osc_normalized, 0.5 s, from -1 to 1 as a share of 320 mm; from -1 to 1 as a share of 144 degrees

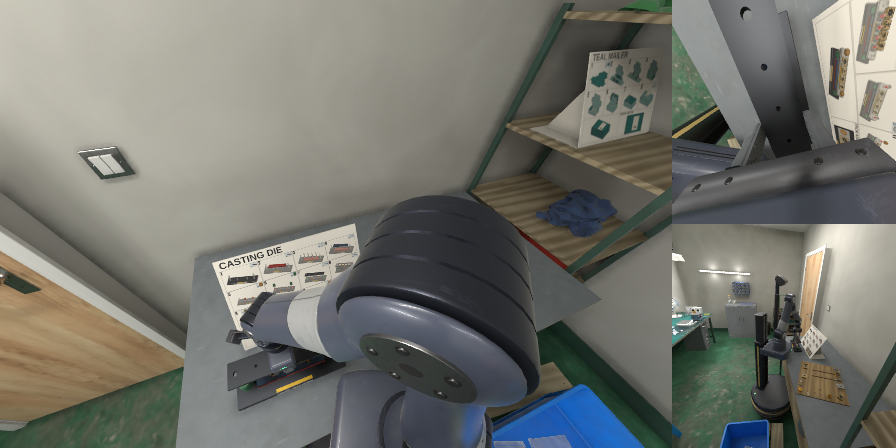R 165 314 144, 1 0 -100, 87 49 0, 56. Base. Head 9 45. Camera 20 168 765, 70 11 -71, 16 -99 0

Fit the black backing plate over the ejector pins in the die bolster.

[-0.007, 0.009, -0.056, 0.000, 0.000, 0.000, 0.17, 0.000, 0.000, 0.000, 0.000, 0.000]
